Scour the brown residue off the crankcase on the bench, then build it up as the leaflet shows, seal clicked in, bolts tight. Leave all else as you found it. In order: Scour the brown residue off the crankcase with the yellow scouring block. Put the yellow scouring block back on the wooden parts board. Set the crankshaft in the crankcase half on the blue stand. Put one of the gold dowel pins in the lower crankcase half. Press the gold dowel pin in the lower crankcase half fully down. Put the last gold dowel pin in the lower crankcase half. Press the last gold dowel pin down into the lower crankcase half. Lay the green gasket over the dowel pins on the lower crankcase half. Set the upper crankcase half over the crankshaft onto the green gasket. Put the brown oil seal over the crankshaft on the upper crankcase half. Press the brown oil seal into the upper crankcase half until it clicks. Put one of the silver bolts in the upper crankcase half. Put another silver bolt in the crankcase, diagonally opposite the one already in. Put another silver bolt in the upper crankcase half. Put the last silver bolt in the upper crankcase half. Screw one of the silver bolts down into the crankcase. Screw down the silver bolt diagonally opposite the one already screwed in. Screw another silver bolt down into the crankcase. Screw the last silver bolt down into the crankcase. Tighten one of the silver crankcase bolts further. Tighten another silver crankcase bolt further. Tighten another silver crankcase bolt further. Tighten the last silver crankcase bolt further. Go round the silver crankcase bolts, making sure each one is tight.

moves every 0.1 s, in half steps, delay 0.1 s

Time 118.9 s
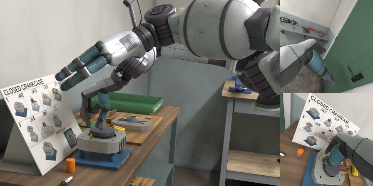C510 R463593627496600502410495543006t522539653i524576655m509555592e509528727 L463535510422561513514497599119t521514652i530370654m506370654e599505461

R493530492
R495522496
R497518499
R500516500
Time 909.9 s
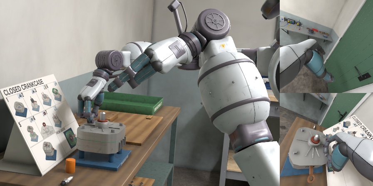C510 R458600655500600500441500419000t513548633i537566636m508556587e556542751 L490537503422561513514496599068t521502653i521382655m509446593e584596475

Rt508505498i496493496
hold
Ri497493496
hold
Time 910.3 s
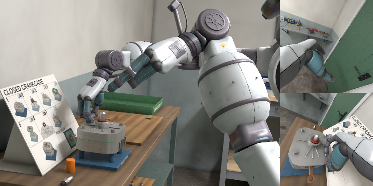C510 R458600655500600500441500419000t515549633i536566637m508556587e556542751 L490537503422561513514496599068t521502653i521382655m509446593e584596475

hold
hold
hold
hold
Rt505507497
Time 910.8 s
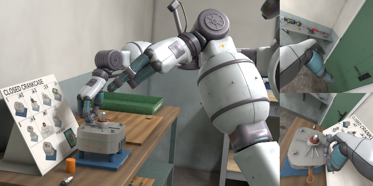C510 R457600655500600500441500419000t516549633i536566637m508556587e556542751 L490537503422561513514496599068t521502653i521382655m509446593e584596475

Rt500502499i499498498
Rt497497499i503502499
Rt496496500i503503500
Rt500494500i500505500
Rt505493501i495506501
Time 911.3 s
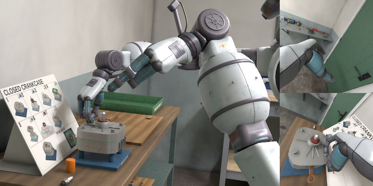C510 R458600655500600500441500419000t513548632i537568635m508556587e556542751 L490537503422561513514496599068t521502653i521382655m509446593e584596475

Rt509494500i492506500
Rt501500500i499500500
Rt499501500i501500500m500500502
Rt503499501i497502500m500499505
